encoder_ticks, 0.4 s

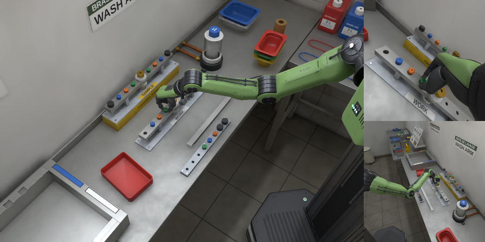R joints 36 19 66 -68 26, 658 -367 77, 1 0 -100, 85 -53 1, 5, tips 15 32 123, 16 59 125, 6 45 63, -10 43 56. Torso joints 776. Base. Camera 736 567 1183, -10 -61 -79, -99 14 1
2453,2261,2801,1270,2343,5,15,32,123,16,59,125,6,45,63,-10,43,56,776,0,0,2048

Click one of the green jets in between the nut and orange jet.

2456,2262,2809,1252,2340,0,20,65,108,22,27,108,6,45,63,-10,43,56,776,0,0,2048
